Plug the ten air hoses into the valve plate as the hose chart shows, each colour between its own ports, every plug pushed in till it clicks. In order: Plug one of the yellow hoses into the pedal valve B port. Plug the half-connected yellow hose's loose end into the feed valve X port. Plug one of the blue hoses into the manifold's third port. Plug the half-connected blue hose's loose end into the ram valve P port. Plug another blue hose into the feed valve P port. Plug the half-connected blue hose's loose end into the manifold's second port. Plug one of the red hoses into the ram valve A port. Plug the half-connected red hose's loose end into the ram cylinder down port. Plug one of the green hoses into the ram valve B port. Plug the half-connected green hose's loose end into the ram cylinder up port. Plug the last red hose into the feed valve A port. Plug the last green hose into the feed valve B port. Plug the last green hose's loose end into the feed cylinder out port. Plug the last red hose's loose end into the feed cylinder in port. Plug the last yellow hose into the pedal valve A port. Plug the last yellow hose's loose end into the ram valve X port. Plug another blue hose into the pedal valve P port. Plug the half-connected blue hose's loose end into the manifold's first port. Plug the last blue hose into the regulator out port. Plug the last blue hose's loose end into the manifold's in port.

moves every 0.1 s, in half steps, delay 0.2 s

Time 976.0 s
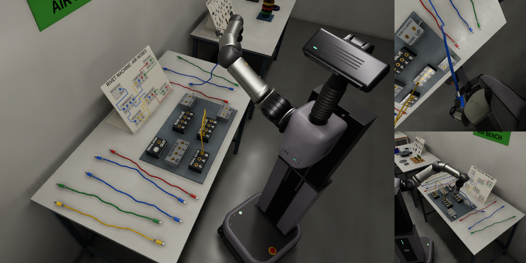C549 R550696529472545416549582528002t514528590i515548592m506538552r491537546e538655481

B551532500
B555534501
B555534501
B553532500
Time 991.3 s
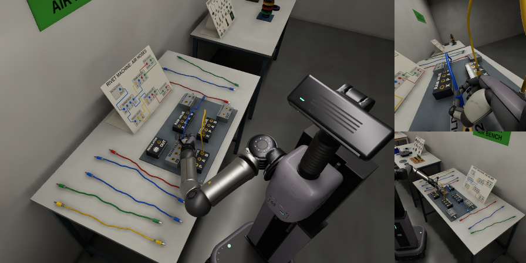C549 R493757466440547565577511563002t516528590i517547592m506538552r492536547e509703356

R503512499
R503510499
R503508502
R502506504
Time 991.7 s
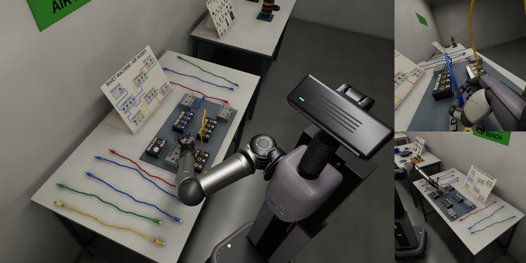C549 R493759467441547566577508563002t516528590i517547592m506538552r492536547e506699360

hold
R503502499
R500502493
R497504489
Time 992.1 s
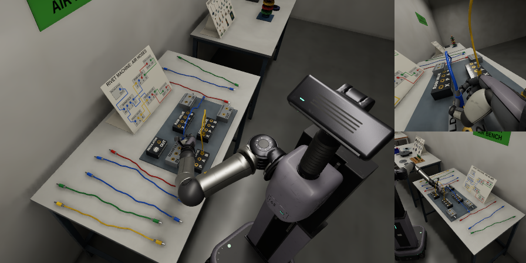C549 R493760467441547566577509563002t516528590i517547592m506538552r492536547e506700360

R497504489
hold
Rt501513494i501487490
Rt502515492i502485488
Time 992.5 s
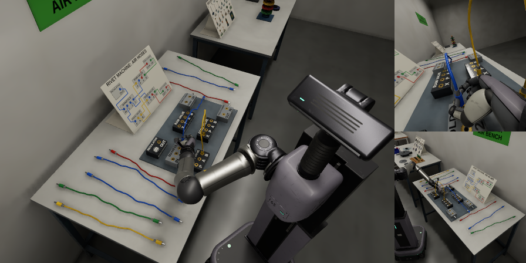C549 R493761466441547566577508563002t516528590i517548592m506538552r492536547e505697361

Rt502518490i503483486
Rt503520489i504481485
Rt503522487i505479483
Rt503524485i506478481
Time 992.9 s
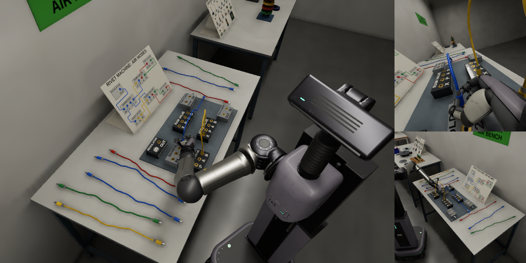C549 R493761466441547566577508563002t516528589i516547591m506538552r492536547e505697361

hold
Rt501520488i505481484
Rt501519489i505481485
Rt501521487i505479483
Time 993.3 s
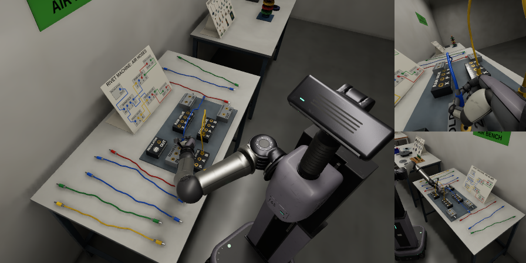C549 R493761466441547566577509563001t517529589i516547591m506538552r492536547e505697361

Rt502524484i506478480
hold
R501498498
R503492499
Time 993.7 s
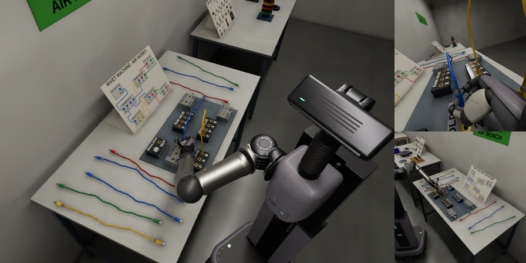C549 R493761466441547566577509563001t517529589i516547591m506538552r492536547e505697361

R503488499
R503482502t500521487i505479483
R503480502t499517491i504482487m500500499r500501499
R503480502t499513494i503486490m500500498
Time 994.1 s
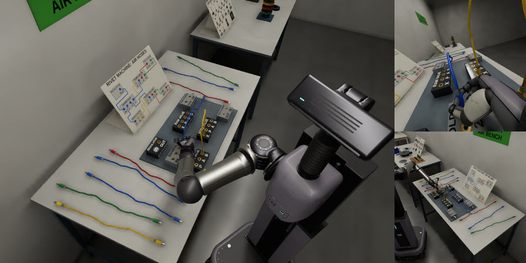C549 R493760466441547566577509563001t517529589i516547591m506538552r492536547e505697360

R503484499t499510495i502488492m500500499
hold
hold
hold
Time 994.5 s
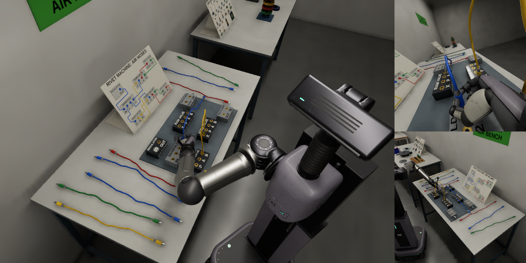C549 R493758466441547566577509563002t515528590i517547591m506538551r491537546e506696359

Rt502511495m500500501r500499501
hold
hold
hold
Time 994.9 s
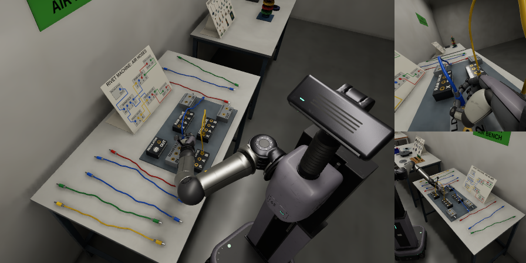C549 R493757466441547566577509563002t514528590i518547591m506538552r492536546e506696359

hold
hold
hold
hold
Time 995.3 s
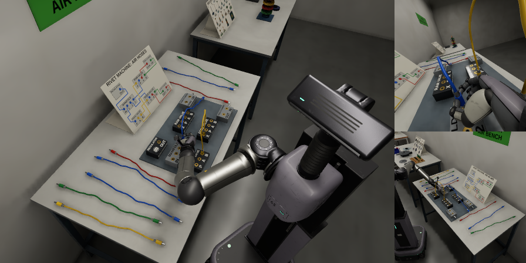C549 R493757466441547566577509563002t514528590i518547591m506538552r492536547e506696359

Rt502512494i500489493
hold
hold
hold
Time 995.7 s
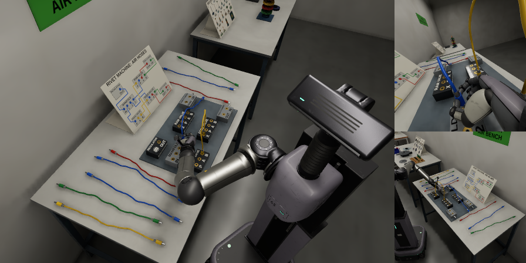C549 R493757466441547566577509563002t515528590i517547591m506538552r492536547e506696359

hold
hold
hold
hold
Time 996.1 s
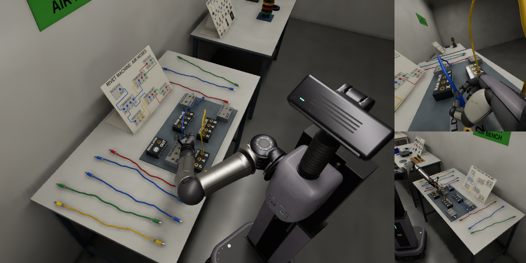C549 R493757466441547566577509563002t515527590i517547590m506538552r492536547e506696359

hold
hold
hold
Rt503512494i501490494
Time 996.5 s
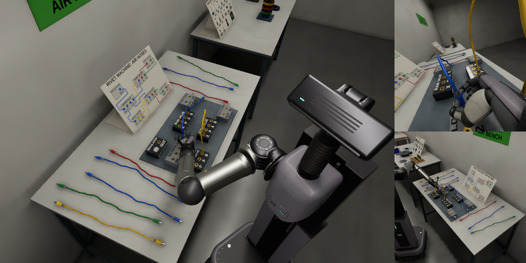C549 R493757466441547566577509563002t515527590i517547590m506538552r492536547e506696359

hold
hold
hold
R501500503
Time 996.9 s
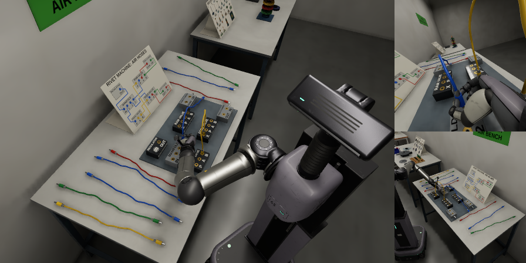C549 R493757466441547566577509563003t516527590i516547590m506538552r492536547e506696359

R497502505
R497506505
R499510502
R500510500
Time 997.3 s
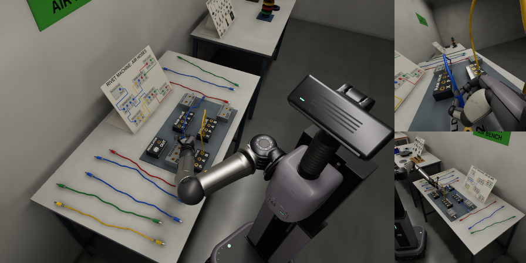C549 R493758466441547566577509563003t517527590i516547590m506538552r492536547e505696360

R501510498
R500508496
R501506494
R500504496
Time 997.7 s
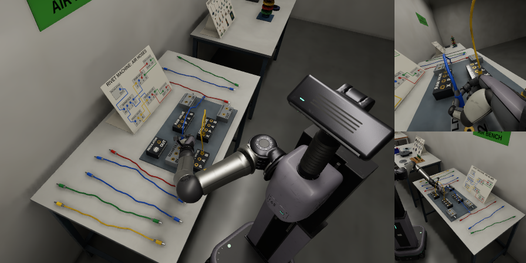C549 R492760467441547566577509563003t517527590i516547590m506538552r492536547e504697361

hold
R504504498
R508504498
R508504498t500513494i502490495
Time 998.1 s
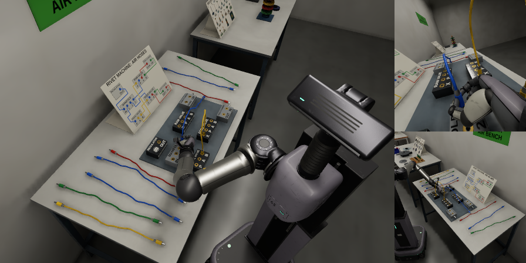C549 R492761466441547566577509563003t517527590i516547590m506538552r492536547e504696362

hold
hold
Rt500515492i503487492
Rt500517489i504484489
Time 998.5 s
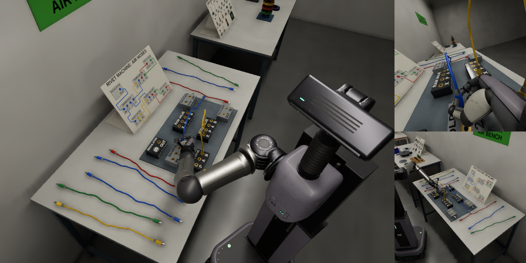C549 R493761466441547566577509563002t517528590i515547591m506538552r492536547e505698361

Rt500520487i504482487
R501496498t501523484i505479483
R503488499t501524483i506478481
R503482499
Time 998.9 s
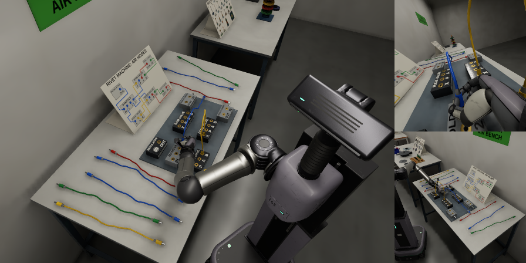C549 R493761466441547566577509563001t517529589i515548591m506538552r492536547e505698361

R502476501t500520487i505480484
R503480499t500516491i504483488m500500499r500501499
R503486499t499512494i503486492
Rt499510495i503488493
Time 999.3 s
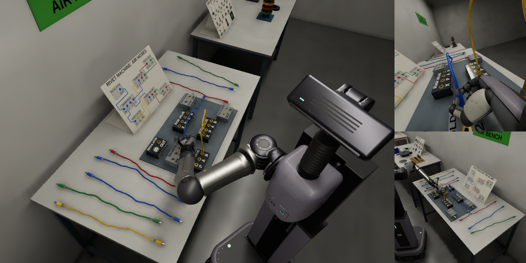C549 R493758466441547566577509563001t517529589i515548591m506538552r491536547e505697360

Rm500500501
hold
hold
hold
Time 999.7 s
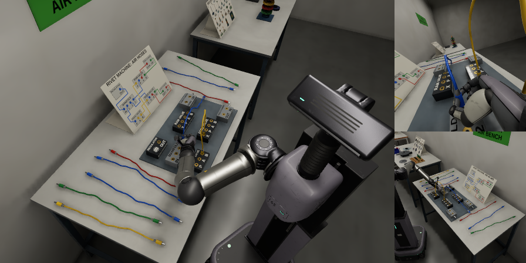C549 R493758466441547566577509563002t516528590i515548592m506538552r491537546e506697359

hold
hold
hold
hold
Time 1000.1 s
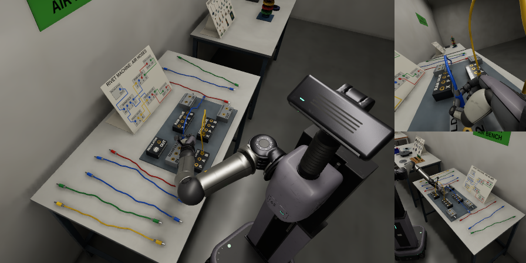C549 R493758466441547566577509563002t516528590i515548592m506538552r492537546e506697359

hold
hold
hold
hold
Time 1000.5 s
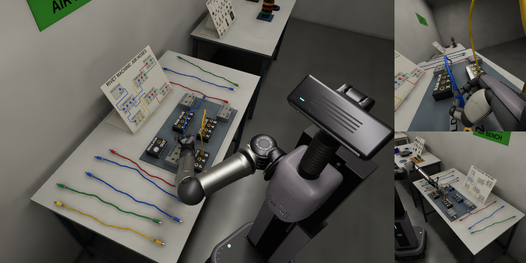C549 R493758466441547566577509563002t515528590i515548592m506538552r491537546e506697359

hold
hold
hold
hold
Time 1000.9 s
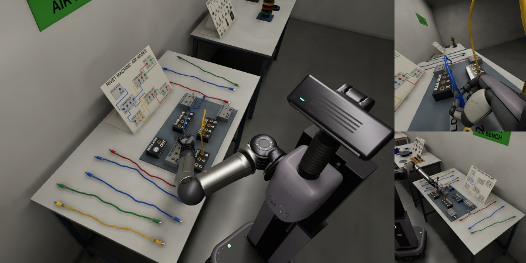C549 R493758466441547566577509563002t515528590i515548592m506538552r491537546e506697359

hold
hold
hold
hold
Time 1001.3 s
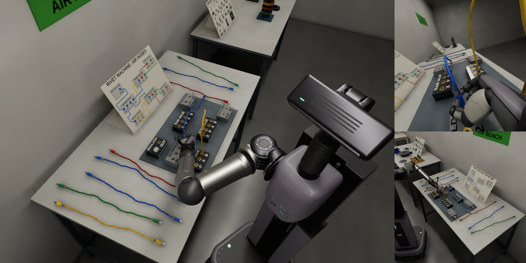C549 R493758466441547566577509563002t515528590i515548592m506538552r491537546e506697359

hold
hold
hold
R501498503504500498500
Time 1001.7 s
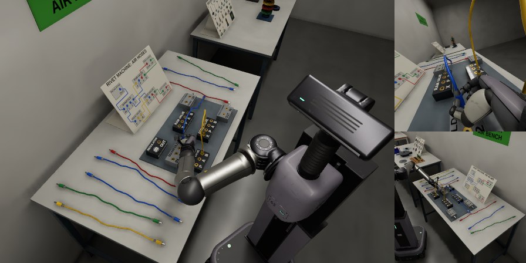C549 R493758466441547566577509563002t515528590i515548592m506538552r492537546e506697359

R501498503506500494500
R501498503507500492500
R501502503507500492500
R502506501
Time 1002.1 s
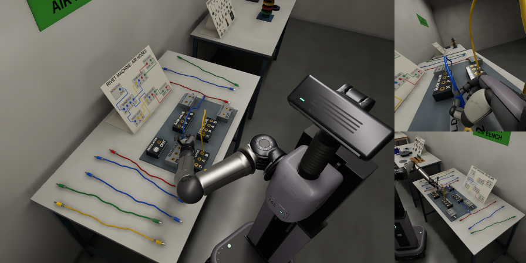C549 R493758466442547567578506563002t515528590i515548592m506538552r492537546e504694362

R503510499
R504510500
R503510502
R503508502
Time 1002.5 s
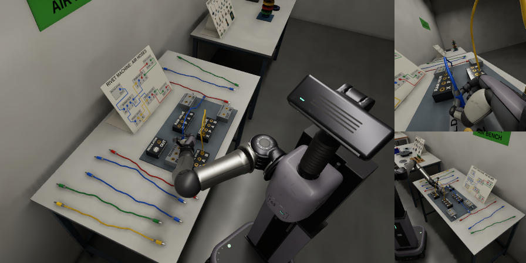C549 R493759467443547568578502563002t515528590i515548592m506538552r492537546e503693364

R502506504t499511495i503488491r500499501
R503504502
R503504499
R501502494
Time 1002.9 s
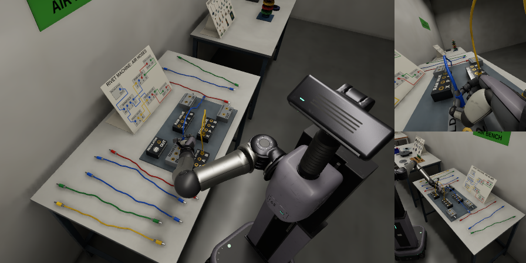C549 R493760467444547568578502563002t514528590i515547591m506538552r492536546e503695365

R499502490
R498504487t502514493i503487491
R498504487t502517491i503485490
Rt503520489i504483488
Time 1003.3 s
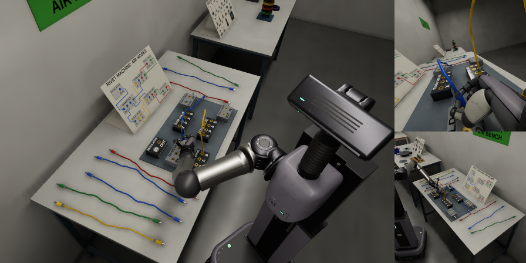C549 R493761467443547568578502563002t513528590i516547590m506538552r492536547e502694365

R500504493t504522487i504481485
Rt505524485i505479483
Rt506524484i505478482
hold
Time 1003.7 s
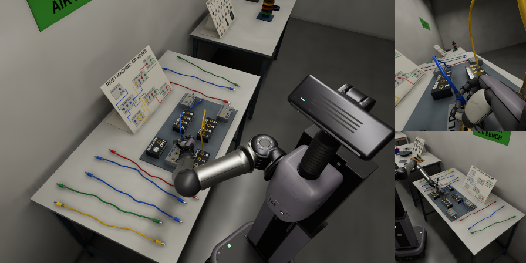C549 R493761466444547568578502563001t512529589i516547590m506538552r492536547e502693365

hold
hold
R500498496
R501492498
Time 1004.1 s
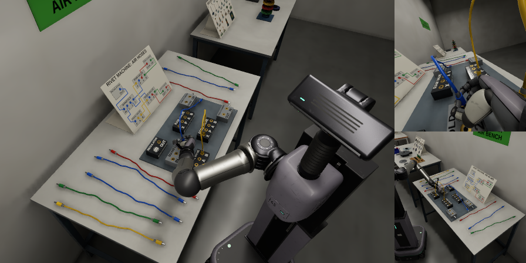C549 R493761466444547568578502563001t513529589i516547590m506538552r492536547e502693365

R501488498
R502482501t506523484i505479483
R502480501t505519488i504482487m500500499r500501499
R502480501t504515492i503486491
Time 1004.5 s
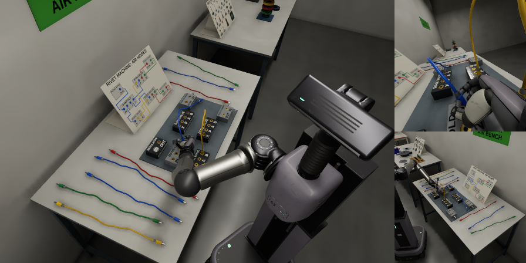C549 R493760466444547568578502563001t513529590i516547590m506538552r492536547e503692364

Rt503511495i502489494
Rt503511494
Rm500500501
hold
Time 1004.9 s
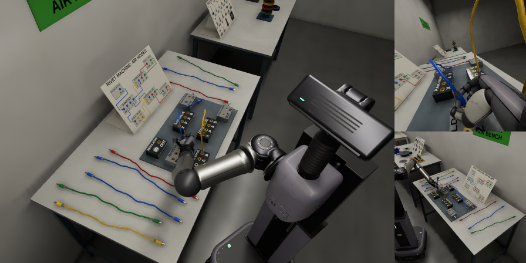C549 R493757466444547568578502563002t513528590i516547591m506538551r491537546e503691364

hold
hold
hold
hold
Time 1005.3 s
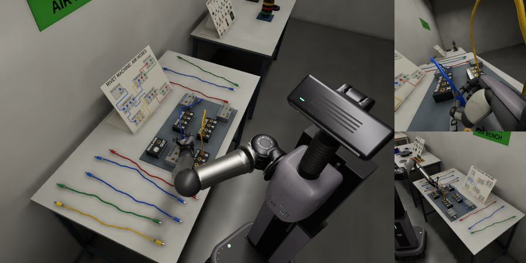C549 R493757466444547568578502563002t514528590i516547591m506538552r492537546e503691364

hold
hold
hold
hold
hold
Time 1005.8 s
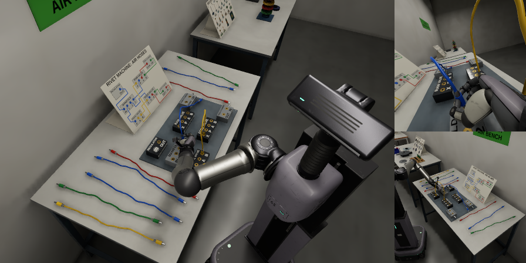C549 R493757466444547568578502563002t514528590i516547591m506538552r492537546e503691364

hold
R495500501
R489504503499500502500
R489508503
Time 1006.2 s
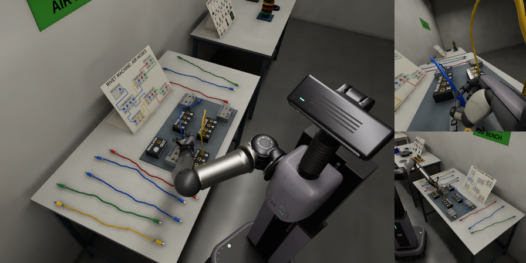C549 R493757466444547568578502563002t514528590i516547591m506538552r492537546e503691364

R495512501
R498512499
R502510497
R500508496
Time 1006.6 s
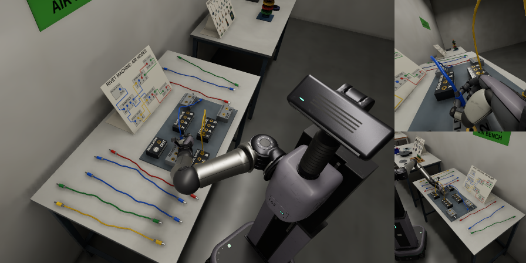C549 R491759467443547568578503563002t514528590i516547591m506538552r492537546e502691366

R500506496
Rt503512494r500499501
R502502497
R508504498
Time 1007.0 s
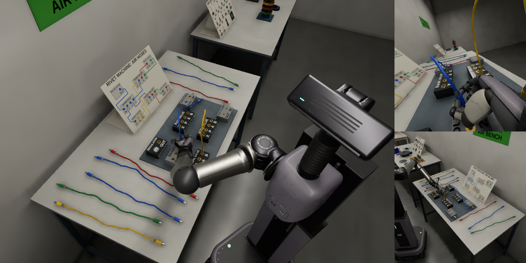C549 R491761466443547568578503563002t515528590i516547591m506538552r492536546e502692366

R514504496
hold
R508502498t501513494i502488493
Rt501516492i503486490
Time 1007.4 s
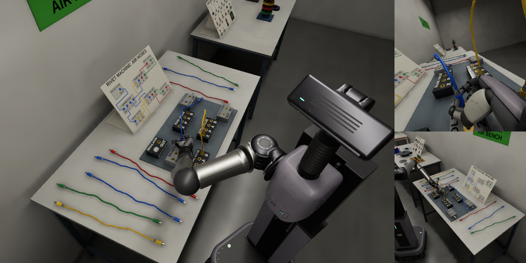C549 R492761466443547568578503563002t517528589i516547591m506538552r492536547e502693365

Rt501519490i503484488
Rt501521488i504482486
Rt501522486i505480483
Rt502524484i506478481
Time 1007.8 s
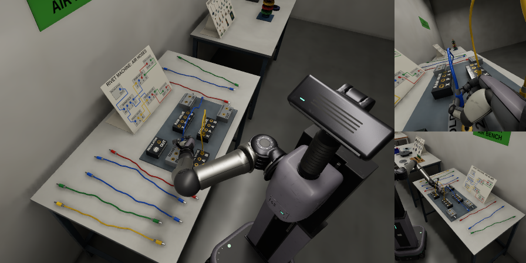C549 R492761466443547568578503563002t517529589i516547591m506538552r492536547e502693365

hold
hold
hold
hold
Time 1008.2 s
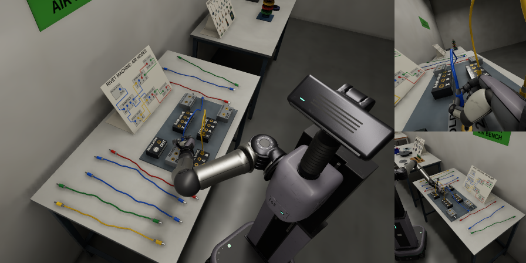C549 R492761466443547568578503563001t518529589i515548591m506538552r492536547e502693365

R501492498
R501486498
R503478499t501522486i506478482
R503476499t500518490i505481486m500500499r500501499
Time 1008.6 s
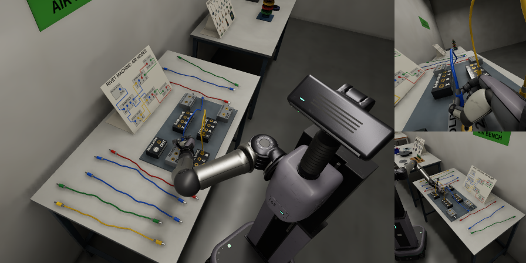C549 R492761466443547568578503563001t518529589i515548591m506538552r492536547e502693365

R503480499t499514493i504485490
Rt499509495i503488492
Rt499510495
Rm500500501
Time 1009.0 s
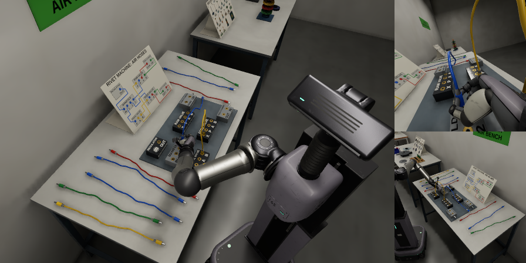C549 R493757466443547568578503563002t516528590i515547591m506538551r492537546e503691364

hold
hold
hold
hold
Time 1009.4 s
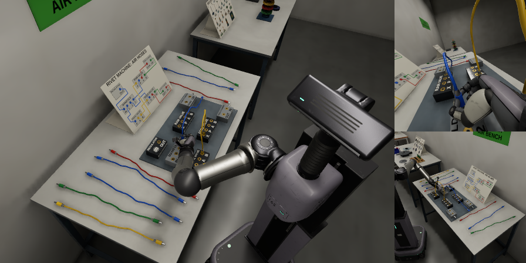C549 R493757466443547568578503563003t515528590i515547591m506538552r492537546e503691364

hold
hold
hold
hold
